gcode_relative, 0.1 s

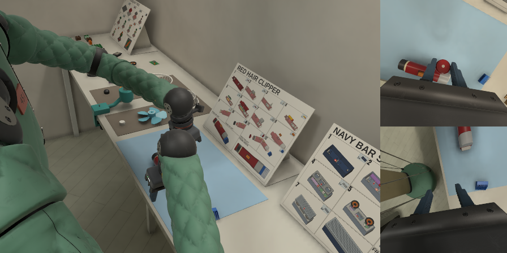R 439 -79 135, -2 35 -94, 100 5 0, 56. L 599 103 94, 19 2 -98, 19 -98 1, 34. Camera 188 -717 785, 38 75 -54, 90 -43 3

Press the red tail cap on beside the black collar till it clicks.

T1 G91 G1 X8.5 Y18.6 Z-4.6
T2 G91 G1 X-6.1 Y14.7 Z-0.1 A-1.8 B4.8 C7.5 S25.7
